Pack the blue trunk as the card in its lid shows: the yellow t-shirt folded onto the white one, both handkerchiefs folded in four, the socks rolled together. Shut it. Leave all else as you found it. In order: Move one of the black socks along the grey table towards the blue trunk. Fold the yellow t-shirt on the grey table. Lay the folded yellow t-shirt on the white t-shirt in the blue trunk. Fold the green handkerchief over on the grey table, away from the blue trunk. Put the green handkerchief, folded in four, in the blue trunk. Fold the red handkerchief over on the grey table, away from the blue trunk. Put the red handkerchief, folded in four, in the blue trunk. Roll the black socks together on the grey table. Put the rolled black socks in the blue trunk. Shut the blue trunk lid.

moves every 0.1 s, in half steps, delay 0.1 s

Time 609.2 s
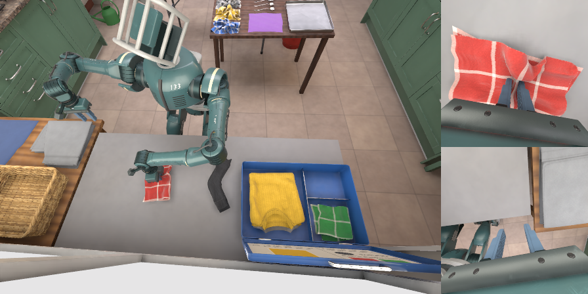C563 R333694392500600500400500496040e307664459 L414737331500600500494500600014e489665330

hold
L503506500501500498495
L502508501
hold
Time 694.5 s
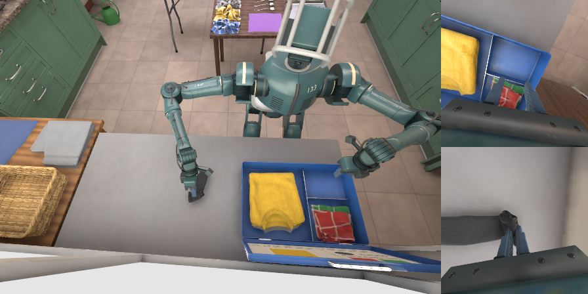C563 R463725305502586449503449414008e440667404 L614694315500600501600500502042e678658349

R503506512482518501500
R503506512482520501500
R501506511480520502500
R503510512480520502500
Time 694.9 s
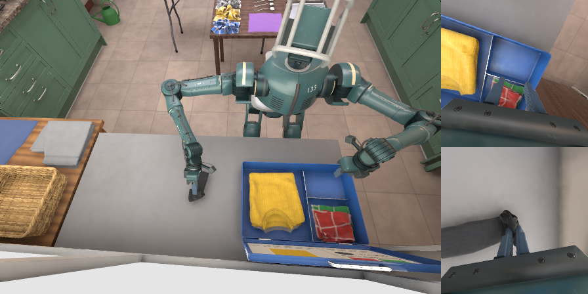C563 R463726308492578437491437423008e439669411 L614694315500600501600500502042e678658349

R503512512480520502500
R505514514482522504500
R504514511482520504500
R505508506488512503500
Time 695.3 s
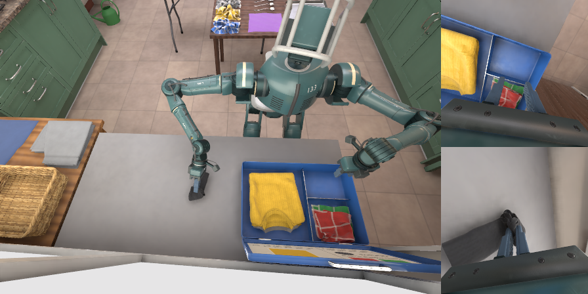C563 R464728310482569430483428433008e439670412 L614694315500600500600500502042e678658349

hold
hold
hold
hold
R500502503497500500500
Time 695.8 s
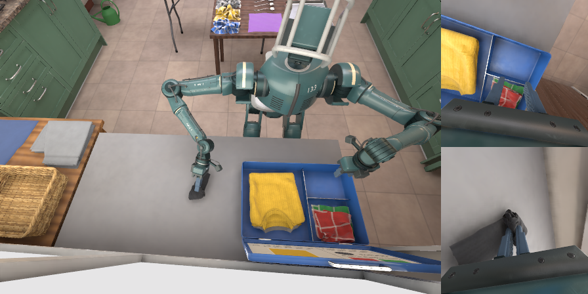C563 R465730311477565428481424438008e439670412 L614694315500600500600500502042e678658349

R502506507496500502497
hold
R500502503500500500504
hold
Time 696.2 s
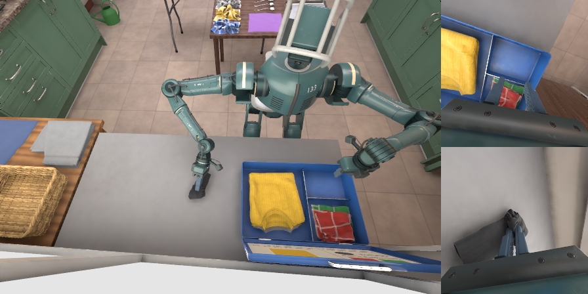C563 R465730312477564427481423439006e439670412 L614694315500600500600500502042e678658349

R500498500498500499505
hold
R502500501500500500505
hold
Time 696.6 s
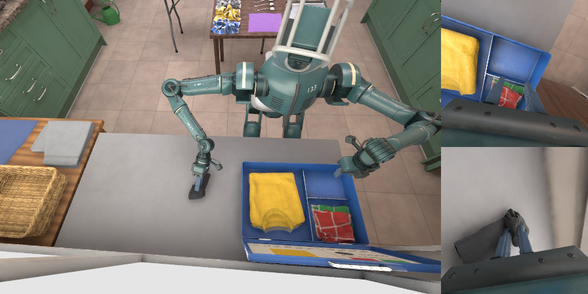C563 R465730312477564426481423439019e439670413 L614694315500600500600500502042e678658349

R500500503
R503494510
R505488516
R507482521503500500500
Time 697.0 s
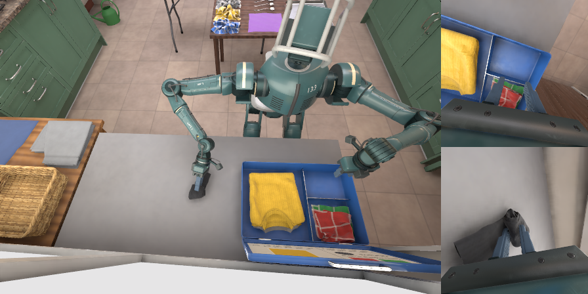C563 R465730313477564427481423439020e439670414 L614694314500600501600500502042e678658349

R506482522
R506484522
R505484519504502498512
R501476508514502495500
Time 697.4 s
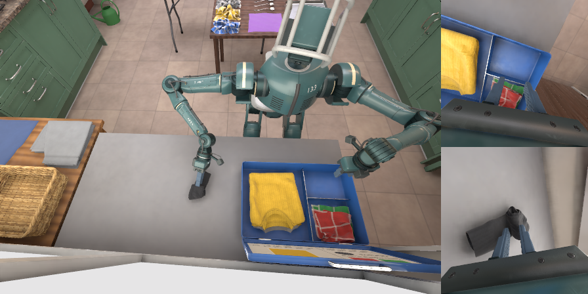C563 R467726318477565427481424438020e439670418 L614694314500600501600500502042e678658349

R498466499526502492522
R498462493534500489500
R499464494535500487507
R501478493534498489500
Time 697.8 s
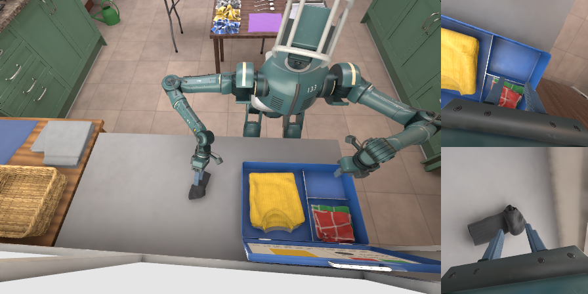C563 R466720319480577439477436427045e439669416 L614694315500600500600500503042e678658349

R499494489533494490503
R497502485533492493500e508482448
R495502486533492493503e509482446
R495502486532494492500e511484443
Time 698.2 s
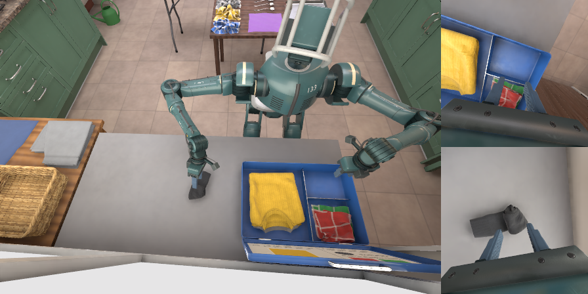C563 R466717316488590459476457413051e440666407 L614694314500600500600500502042e678658349

R495502486532494492503e514484443
R495500486532494492500e517486439
R495498486533492493503e520490439
R496500489533492493500e522492439
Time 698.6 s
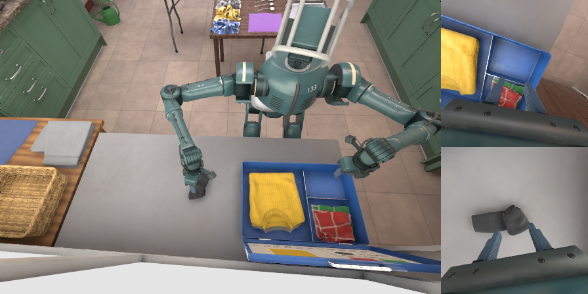C563 R465717314495598481479480404057e442663395 L614694315500600500600500503042e679658349

R496498489531494493500e524488443
R498500493519496495500
hold
hold
